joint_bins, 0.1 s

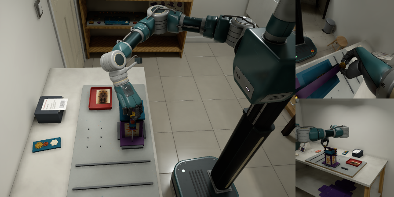R joints 86 34 -93 85 122 -72 -74, 512 -25 235, 0 -1 -100, -45 89 -1, 17, tips 13 31 124, 23 62 125, 6 63 125, -10 41 58, -22 41 53. Torso joints 786. Base. Camera 609 552 916, -18 -68 -71, -98 20 6

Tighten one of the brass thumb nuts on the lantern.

130 134 124 139 117 146 159 4 128 130 127 128 127 128 128 127 128 128 129 127 128 128 128 128 128 128 128
